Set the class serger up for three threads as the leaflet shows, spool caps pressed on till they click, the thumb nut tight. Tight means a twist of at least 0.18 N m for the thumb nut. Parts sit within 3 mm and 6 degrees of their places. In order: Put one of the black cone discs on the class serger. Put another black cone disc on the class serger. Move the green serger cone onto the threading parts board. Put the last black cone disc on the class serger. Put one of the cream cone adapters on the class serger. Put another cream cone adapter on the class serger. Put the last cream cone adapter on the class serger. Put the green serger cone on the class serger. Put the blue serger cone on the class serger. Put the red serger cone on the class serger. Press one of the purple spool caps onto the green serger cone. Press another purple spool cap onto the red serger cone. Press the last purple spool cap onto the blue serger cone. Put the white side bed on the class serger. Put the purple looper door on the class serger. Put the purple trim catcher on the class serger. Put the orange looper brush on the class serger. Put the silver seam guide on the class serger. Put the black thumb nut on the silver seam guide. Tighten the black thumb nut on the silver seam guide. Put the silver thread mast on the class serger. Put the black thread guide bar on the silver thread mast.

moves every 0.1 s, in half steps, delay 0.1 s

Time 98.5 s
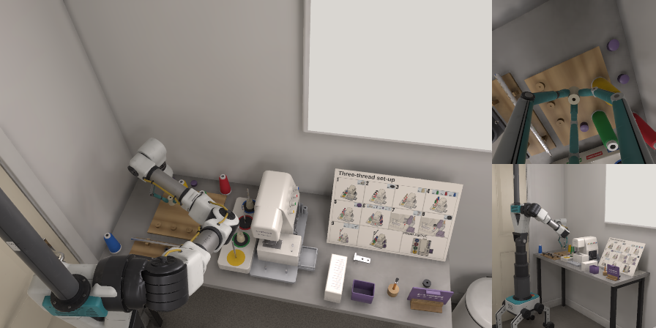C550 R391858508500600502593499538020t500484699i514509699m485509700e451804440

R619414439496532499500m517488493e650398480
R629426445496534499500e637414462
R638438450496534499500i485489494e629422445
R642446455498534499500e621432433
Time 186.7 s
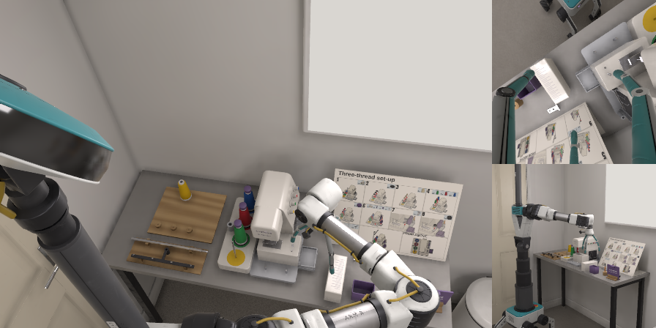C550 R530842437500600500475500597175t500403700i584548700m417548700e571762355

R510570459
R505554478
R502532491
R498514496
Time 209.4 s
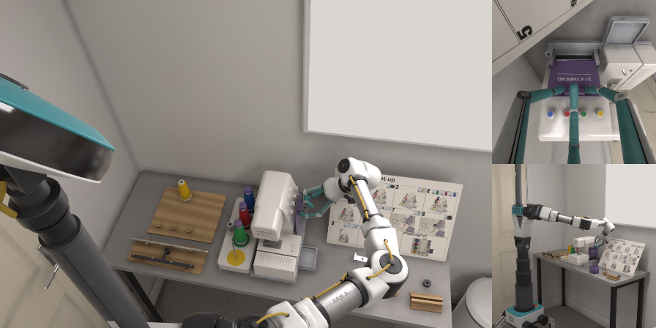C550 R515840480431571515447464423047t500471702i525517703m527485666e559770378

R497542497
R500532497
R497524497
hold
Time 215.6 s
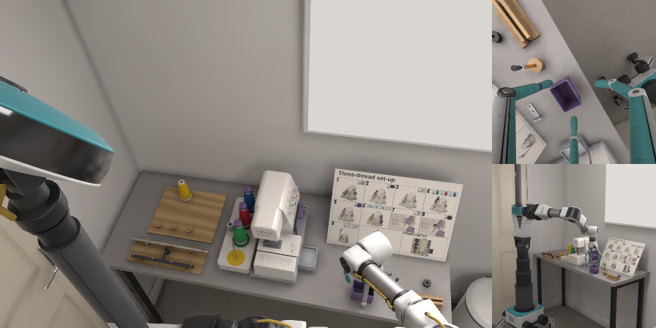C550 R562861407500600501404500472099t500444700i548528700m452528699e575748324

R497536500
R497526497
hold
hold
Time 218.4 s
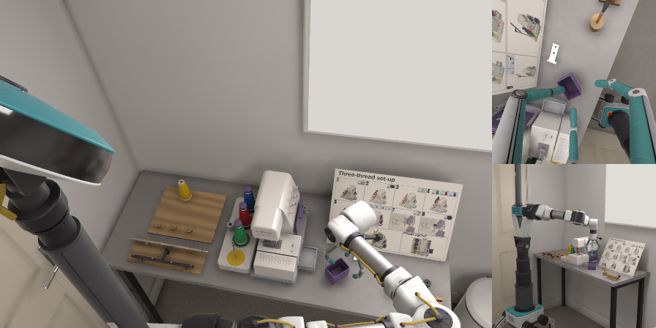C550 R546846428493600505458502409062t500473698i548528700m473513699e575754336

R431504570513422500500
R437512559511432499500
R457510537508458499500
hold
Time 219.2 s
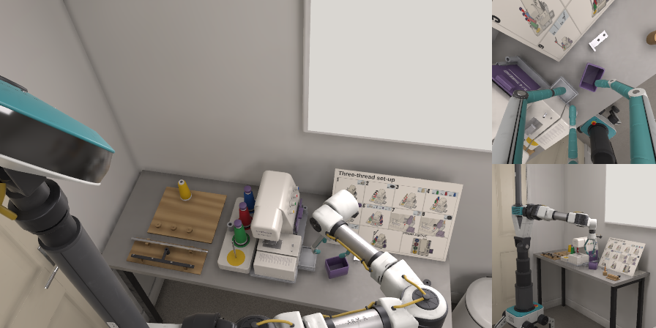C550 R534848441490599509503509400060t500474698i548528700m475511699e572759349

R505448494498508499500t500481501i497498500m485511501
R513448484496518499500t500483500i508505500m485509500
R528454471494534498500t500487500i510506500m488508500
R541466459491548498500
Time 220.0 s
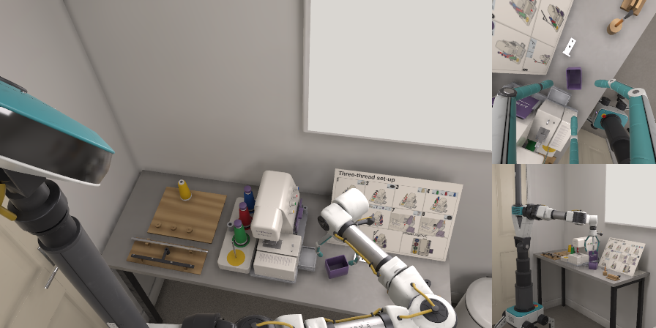C550 R543841433495600505465503407098t500445700i548528700m452528700e574755342

R506580487489566494500
R501582493492558494500
R497572495495542493500
R497558497498526496500
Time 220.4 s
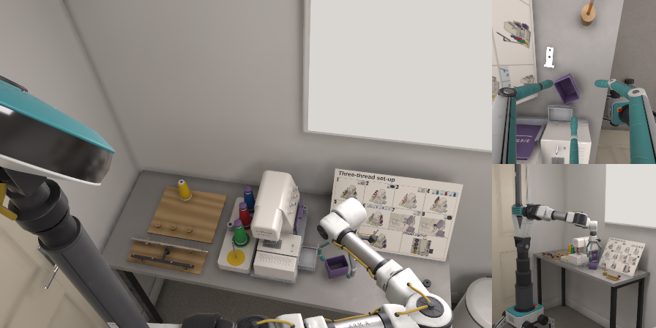C550 R545854430499600500433499426098t500445700i548528700m452528700e573758344

R497534497
hold
hold
hold
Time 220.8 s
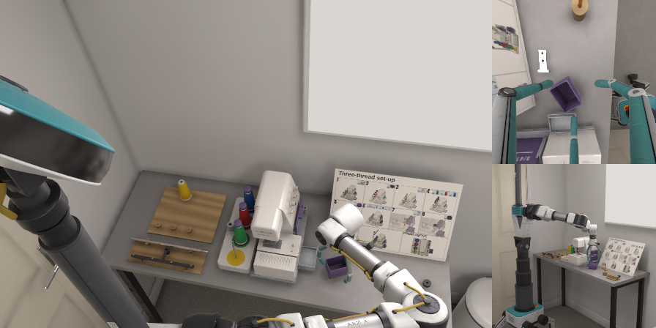C550 R545860430500600500428500431098t500445700i548528700m452528700e573761346

hold
R497512497500500500500
R496526499
R496536499499500502500
R497536500
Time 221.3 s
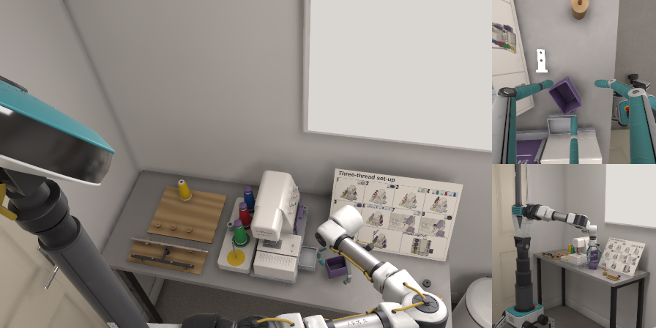C550 R545863430500600500428500431098t500445700i548528700m452528700e573762347

R498524499
hold
R497502497
hold
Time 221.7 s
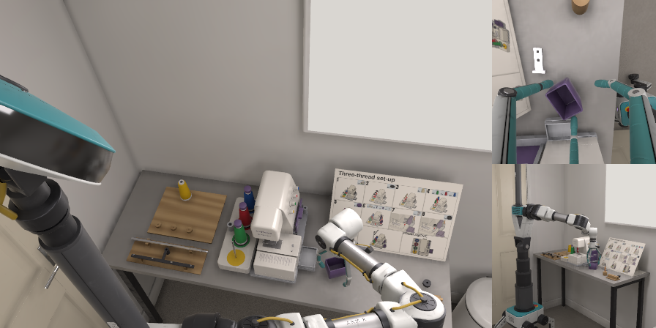C550 R545867430499600499428499431098t500445700i548528700m452528700e572764348

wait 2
Rt500511500m511493500
Rt500520500m517490500
Rt500519500m516491500
Rt500519499m516489499
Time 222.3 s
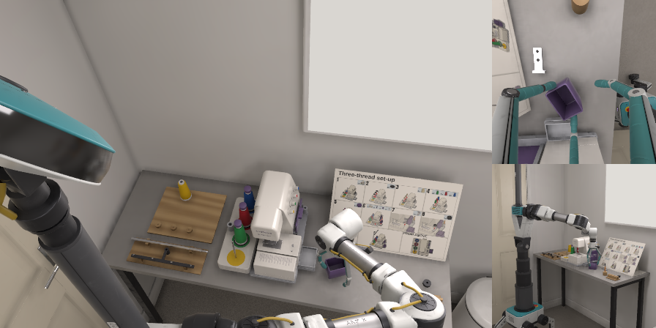C550 R545867430499600499428499431086t500454700i548528700m460524700e572764348

Rt500522497m516485498
hold
Rm515481497
Rt500516497m515479497
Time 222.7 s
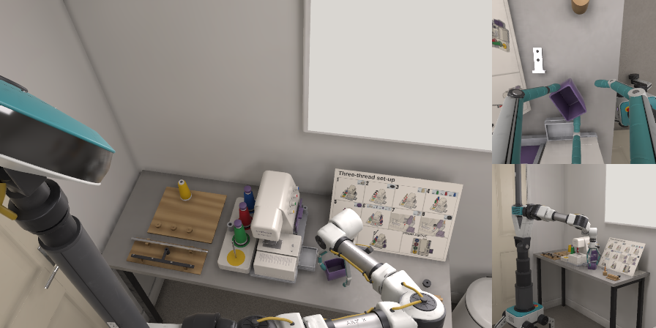C550 R545867430499600499428499431082t500461701i548528700m462530701e572764348

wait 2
R497478500500494500500
R497456503502486501500
R499432517506468502500
R499422530507452503500
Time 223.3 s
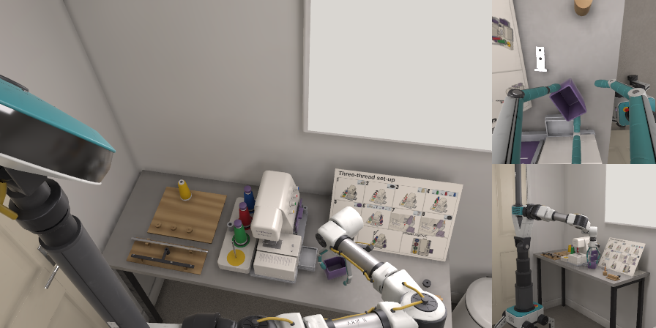C550 R545864431499600500431499428082t500461700i548528700m461530701e572763347

R498424544509436505500e501480508
R490432556512428504500
R478448562513424503500
R462464559513424503500
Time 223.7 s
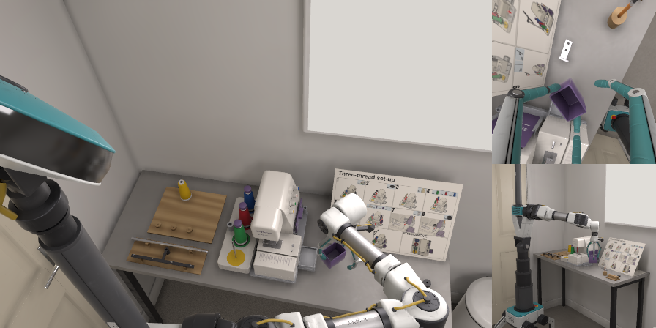C550 R544852439495600505460502408082t500461700i548528700m461530701e573760348

R443486549514424501500
R430502536516426503500
R422518517516432500500
R426526502516442500500
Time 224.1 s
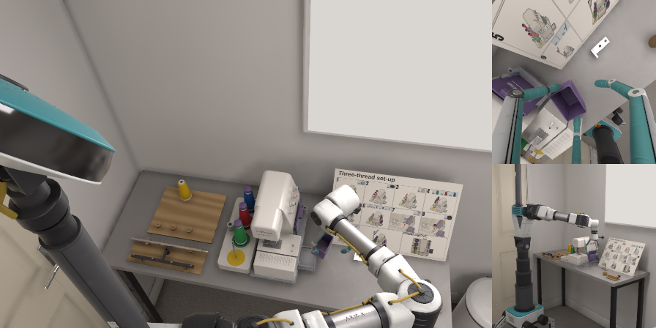C550 R535850447491599509503510400082t500461700i548528700m461530701e571761354

R441530493510458500500
R459528493507474501500
R478518495
hold
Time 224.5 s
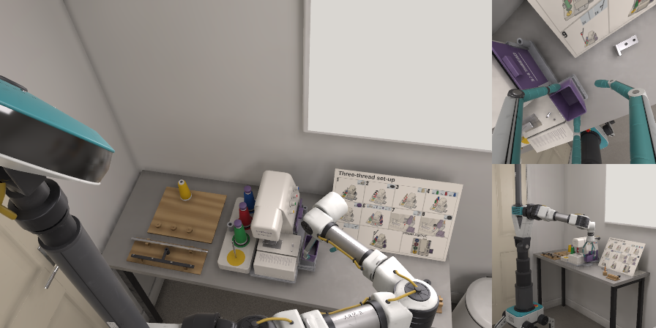C550 R526855447489599513526515405082t500461700i548528700m461530701e570764355

R495502496
hold
hold
hold
hold
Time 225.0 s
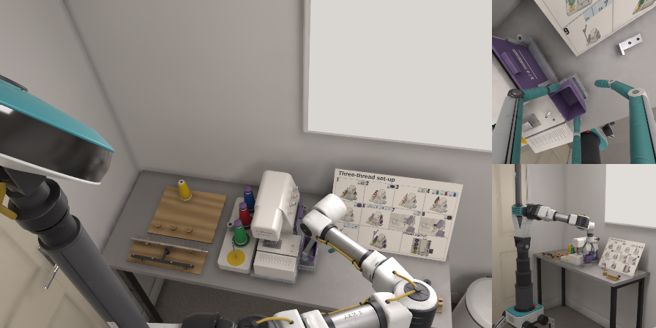C550 R525856447488598513526516405082t500461700i548528700m461530701e570764355

hold
R500502497499498502500
R500506497497498503500
R500510497
R498512499499498502500
R498510496
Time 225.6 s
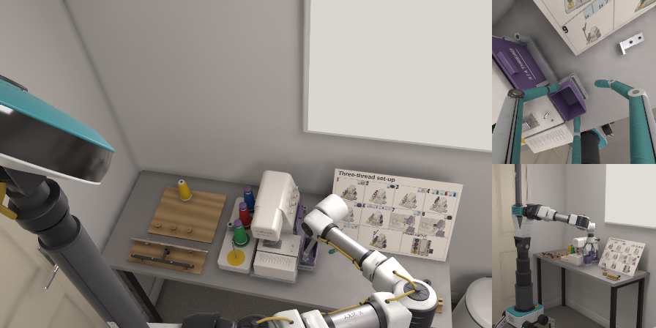C550 R526857447487598512527515405082t500461700i548528700m461530701e570765355

R499508494
R501504493
R501502493497500497500
R498500496494500495500
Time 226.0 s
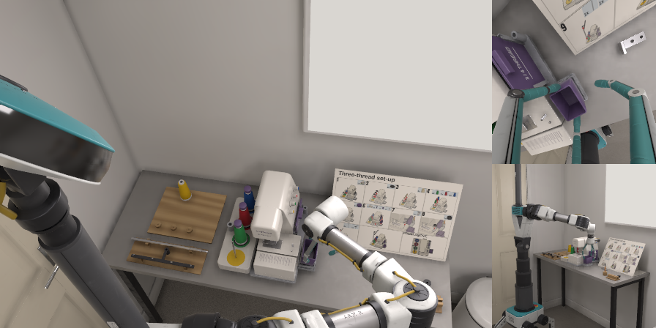C550 R526859446487598512528515405082t500461700i548528700m461530701e570765355

R493500502489500488500
R488502508486500486500
R484504510484500485500e479510555
R485506509486500486500
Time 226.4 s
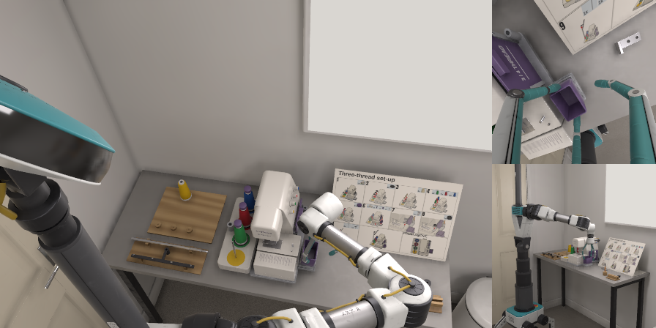C550 R525860446492600505528507404082t500461700i548528700m461530701e568767359

R489508507490500490500
R492508504
R496506502
hold
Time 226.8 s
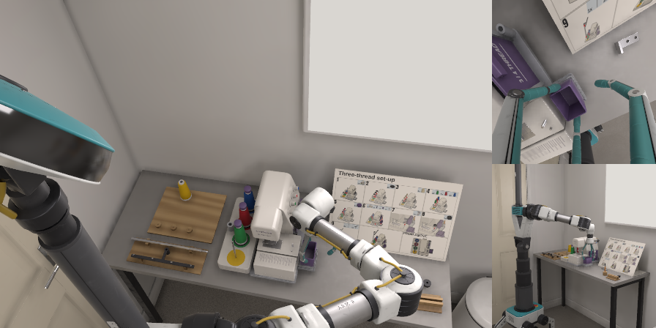C550 R524862447498600500528500404082t500461700i548528700m461530701e565768367

R497500500
hold
hold
Rt500515497m517483497
Rt500507499m507490499
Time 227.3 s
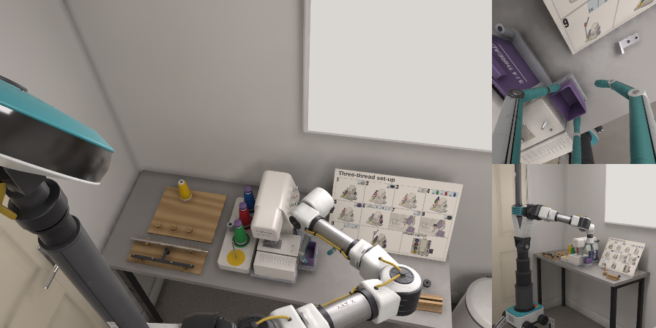C550 R524862448498600500528500404082t500462700i548528700m461531701e565768367

Rt500499500m500499500
Ri501501500m499500500
R498494499t500498500i502501500m498500500
R497486497t500498500i503502500m498500500
R497474497t500497500i504502500m497501500
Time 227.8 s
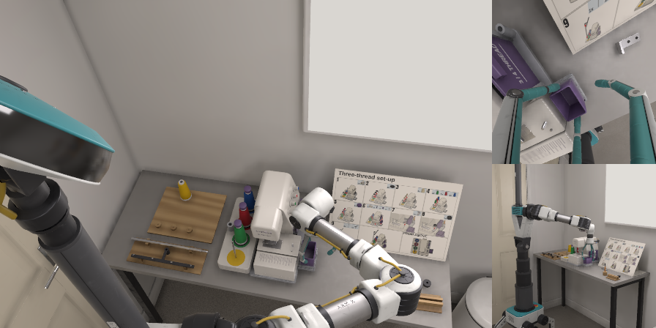C550 R524862448498600500529500404086t500460700i549528700m460532701e565768367

R497468497t500487500i508504500m491501500
R500468497t500486499m491499499
R500478497i503501499m495497499
Ri498499499m500496499
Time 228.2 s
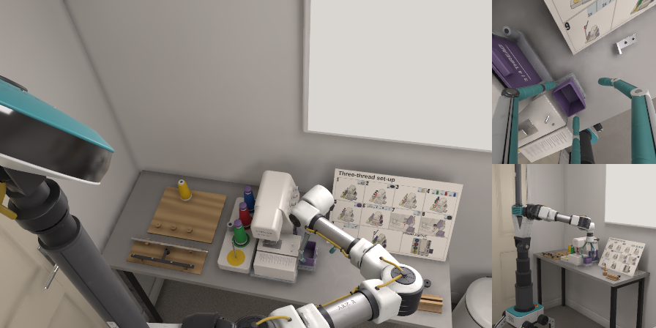C550 R524858448498600500529501404104t500447700i556532700m452532700e566767367

Ri497498500
Ri497498500
Ri496498500
Ri496498500
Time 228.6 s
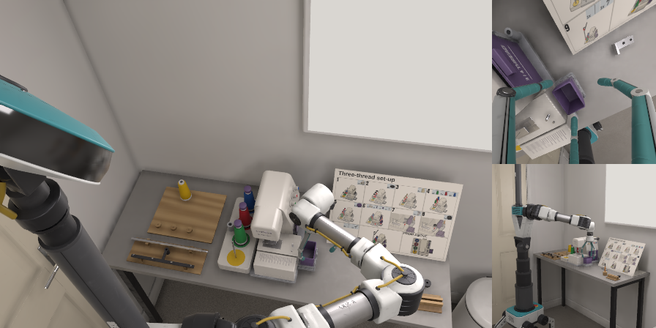C550 R524857448498600500529501404103t500444699i553530699m451529699e566767366

R507492495500502500500t500506500i496498500m505497500
R523486488500508500500t500511500i493496500m510494500
R551478475500516500500t500512500i489494500m510494500
R580474462500526500500t500512500i489494500m510494500
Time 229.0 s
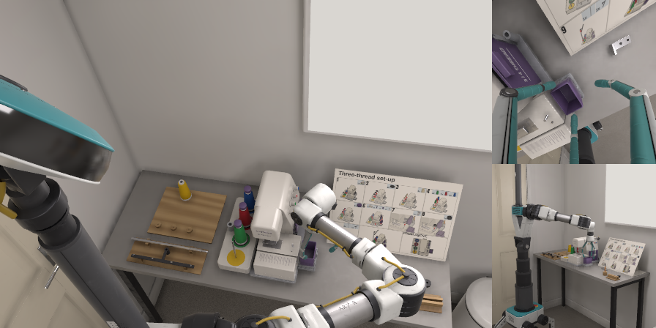C550 R526856447498600500526500404086t500453699i546527699m459524699e566766365

R606470449500538500500t500512500i489494500m510494500
R622468442498548499500t500512500i490494500m510494500
R631466434498556499500t500512500i490494500m510494500
R632468427498560499500t500512500i490494500m510494500
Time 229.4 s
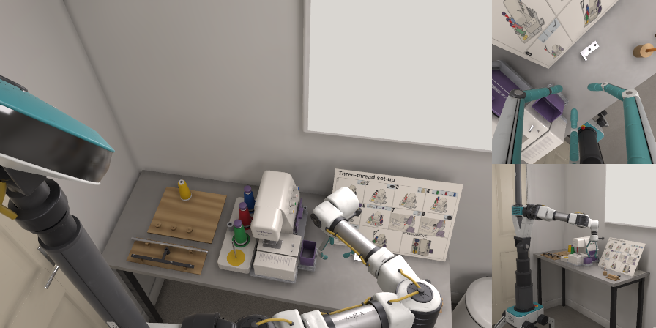C550 R544852439498600500505500400055t500468700i532519699m471517700e571762354

R633474422498562499500t500510500i490494500m510494500
R633480422498564499500t500505500i490494500m504497500
R631484424498560499500t500503500i496498500m504497500
R630488425498556499500i496498500
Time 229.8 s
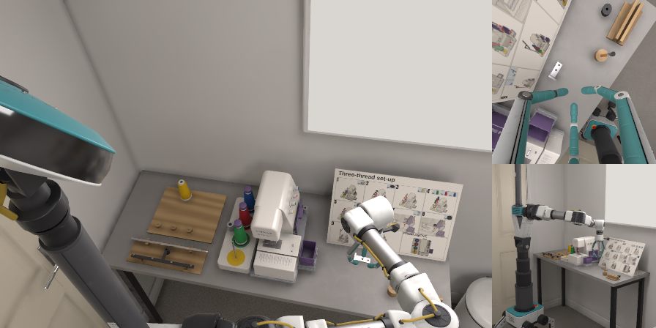C550 R566848427498600500469500405030t500480699i520511699m481511700e575755338

R618492431498546499500t500506498i494497498m507496498
R599496444498536499500t500501500i498499500m501500500
R571506460500524500500t500499501
R540516476t500497501
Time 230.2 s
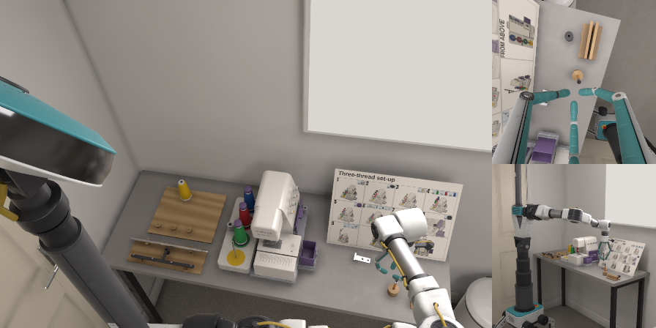C550 R586847416498600500446499416022t500483699i516509699m485509699e575750328

R517520488
hold
hold
R497500497
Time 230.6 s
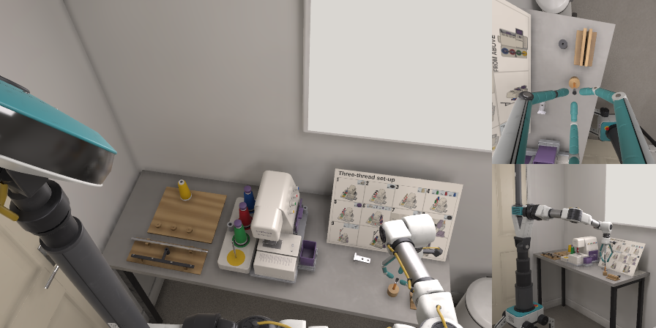C550 R590850414498600500443499418025t500481699i517510699m484510699e575749327

hold
hold
R498510496500502503500
R500524497499502507500
R500534497501502508500
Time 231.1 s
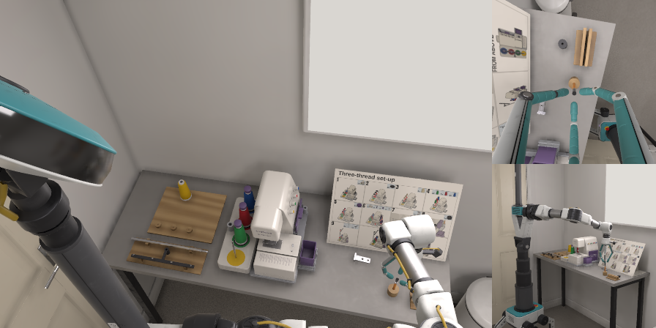C550 R589851414497600500443499418025t500481699i517510699m484510699e575750327

R498534499
R497524497
hold
hold
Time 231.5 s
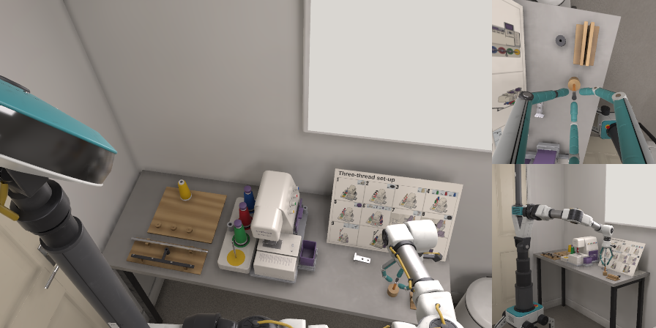C550 R589857414494600500442497418025t500481699i517510699m484510699e575751328

hold
hold
Rt500503500i498499500m502499500
Rt500505500i496498500m504497500
Rt500505500
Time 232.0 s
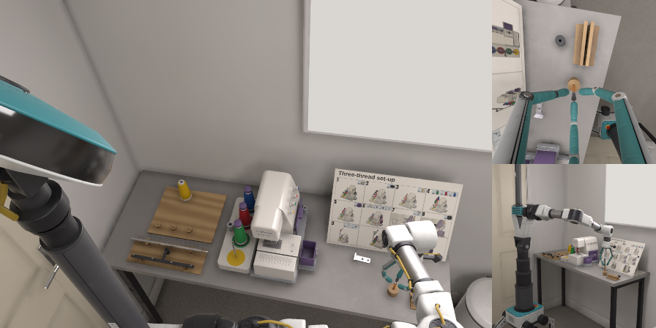C550 R589857414494600501442497418023t500483699i516509699m485509699e575751328

Rt500505500i496498500m504498500
Rt500505500i496498500m504498500
Rt500505500i496497500m504498500
Rt500505500i496497500m504498500
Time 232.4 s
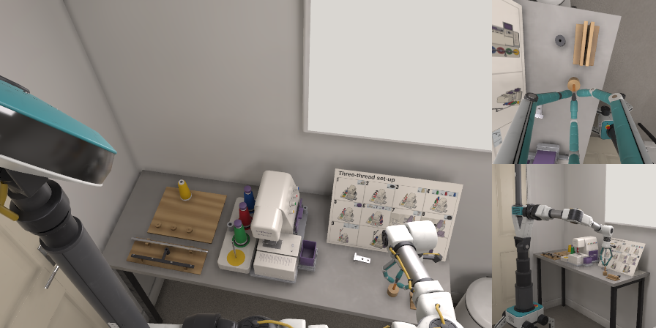C550 R589857414494600501442497418010t500490699i511506699m490506699e575751328

Rt500505500i496497500m504498500
Rt500500499i499500500m501500500
Rt500504498i494497497m505497497
Rt500507497i491494496m509494496
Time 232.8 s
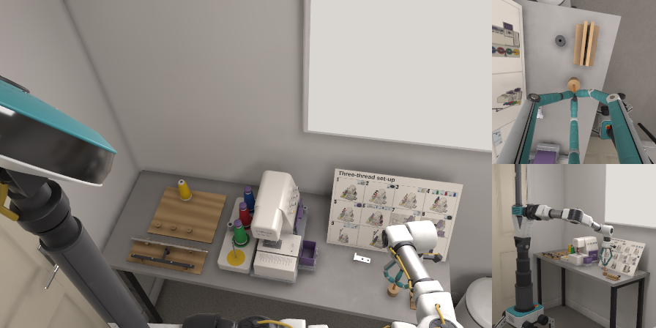C550 R589857414494600501442497418006t500492699i509505700m492505700e575751328

Ri491495496
hold
Rm508496497
hold
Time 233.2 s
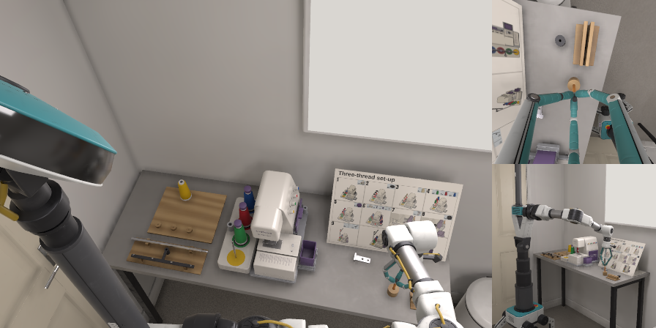C550 R589857414494600501442497418004t500493699i508505699m492504699e575751328

hold
R498476499
R500456500
R499442502
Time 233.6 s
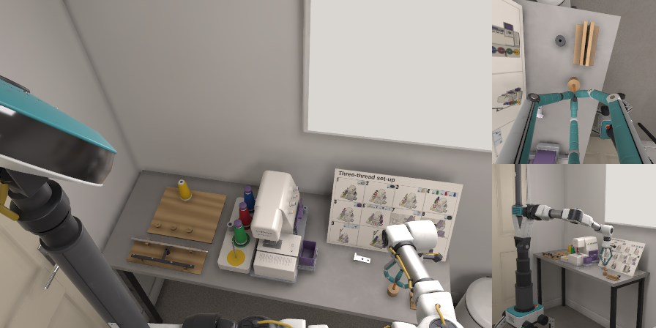C550 R589856414494600501442497418004t500493699i508505699m492504699e575751328

R492442507500502500500
R477446522498506499500
R458446543498512499500
R434446565498518499500
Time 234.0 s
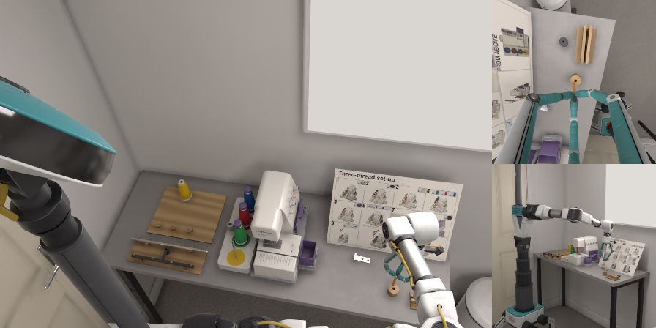C550 R588847416494600501441497420004t500493699i508505699m492504699e575749327

R415444586498524499500
R402446598497530497500e495524586
R396452606497534497500
R393460609497538497500
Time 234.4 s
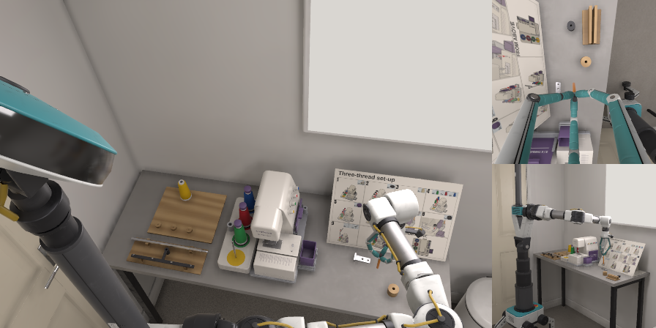C550 R575839430495600500430497429004t500493699i508505699m492504699e575753336

R392470611497538497500
R391478612498540496500
R391484615498540496500
R391490615500540497500
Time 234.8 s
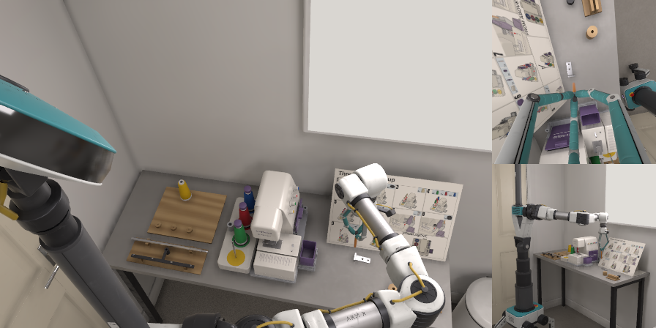C550 R558834449497600499416497446004t500493699i508505699m492504699e571757355

R394496618500540497500
R397502620501538496500
R399504621501536496500e419518625
R403508622501532496500e408512626
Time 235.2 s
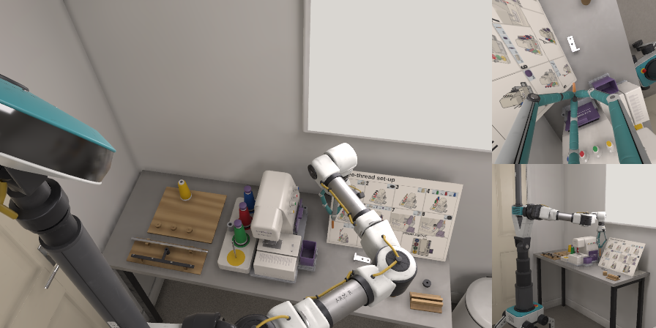C550 R541834469498600499406498466004t500493699i508505699m492504699e562762376

R407514621501530496500
R418522614503522497500
R429530600501514498500
R450536571
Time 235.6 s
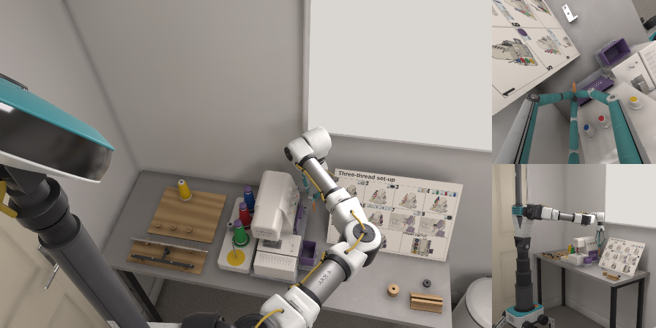C550 R526837489500600498402499482004t500493699i508505699m492504699e545764397

R472536541
R487526516
hold
R498504499
